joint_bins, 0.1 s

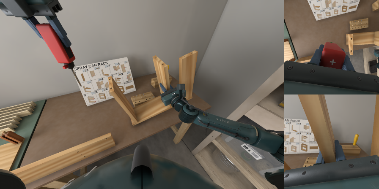R joints 44 49 -69 121 -32 -47 71, 544 -121 256, 95 31 1, 29 -91 30, 18. L joints 140 50 -104 95 -67 101 -135, 445 262 493, 26 0 -97, 1 -100 0, 42. Torso joints 416. Base. Head 0 42. Camera 114 0 570, 74 0 -67, 0 -100 0

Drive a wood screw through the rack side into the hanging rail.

117 125 131 120 114 134 150 1 128 128 128 129 128 128 128 74 129 128 128 128 128 128
